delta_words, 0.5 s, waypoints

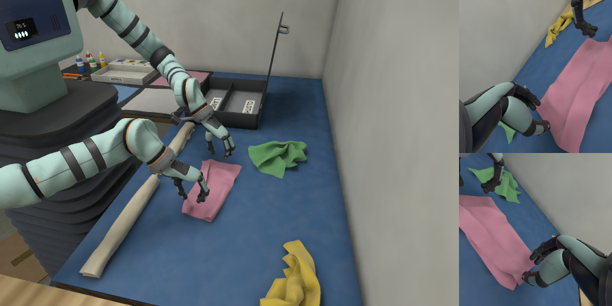R -93 472 479, 3 100 -1, 99 -3 -11, 24, tips 13 21 105, 18 57 105, 4 58 105. L -31 475 665, 3 100 -1, -90 3 44, 31, tips 13 -17 104, 18 -61 105, 4 -61 105. Base. Camera 527, 0 58 81, 100 0 0

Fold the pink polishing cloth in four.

R near 2 ccw 1 close 1t500500500i500500500m500501500 L near 2t500500500i500500500m500499500 B500500500
